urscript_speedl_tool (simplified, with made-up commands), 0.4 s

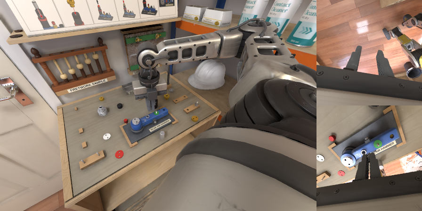R -30 352 354, 0 100 0, 96 0 28, 5. L -407 233 -138, 0 100 0, 100 0 6, 35. Base. Head -49 44. Camera 472, 0 69 72, 100 0 0

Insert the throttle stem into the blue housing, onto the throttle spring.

right: speedl(in_tool([-0.004, -0.024, 0.019, -0.01, -0.02, -0.05]), a=5)
right: rq_move(254)
left: speedl(in_tool([0.000, 0.000, 0.000, 0.00, 0.00, 0.00]), a=5)
left: rq_move(174)
set_base([0.000, 0.000, 0.000])
set_head([0.00, 0.00])
